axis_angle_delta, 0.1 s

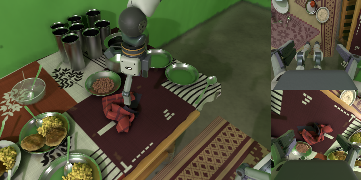R 288 -503 142, 0 0 -100, 83 56 0, 120. L 337 -65 229, 0 0 -100, 0 -100 0, 120. Camera 553 -131 612, -40 -56 -72, -80 60 -2

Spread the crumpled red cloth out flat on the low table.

right position: 0.0 0.0 0.0
left position: -0.1 0.0 -1.2; rotation: -0.27 0.96 0.03 0.3
